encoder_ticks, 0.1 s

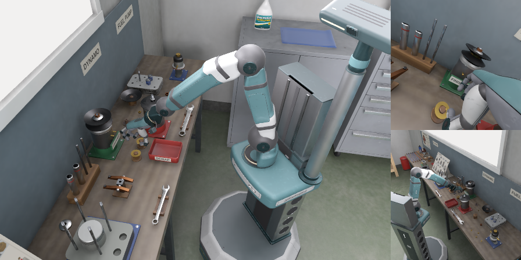R joints 33 10 124 3 17, 503 -260 84, 20 9 -98, 68 -73 8, 30, tips 16 16 107, 16 78 108, 6 44 75. Torso joints 483. Base. Camera 667 636 986, -32 -65 -68, -90 44 1
2425,2157,3463,2086,2247,30,16,16,107,16,78,108,6,44,75,483,0,0,2048

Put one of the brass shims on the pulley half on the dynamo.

2418,2189,3449,2100,2285,30,15,15,108,16,78,108,6,44,75,483,0,0,2048
